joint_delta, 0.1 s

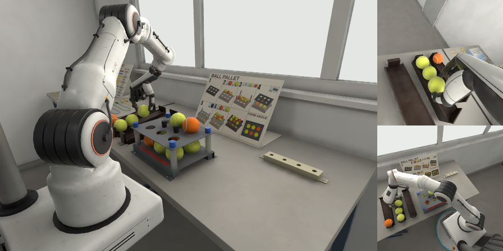R joints -31 44 67 16 83 -123, 562 459 118, 1 0 -100, -43 90 0, 34, tips 21 29 176, 22 105 178, 9 62 95, -14 58 85, -30 58 76. Torso joints 474. Base. Camera -85 -450 436, 69 63 -37, 66 -75 -4

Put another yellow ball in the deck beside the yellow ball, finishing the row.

R529434577493514468484t500509499i501490499m500500496r499501496l500501497 B500500500
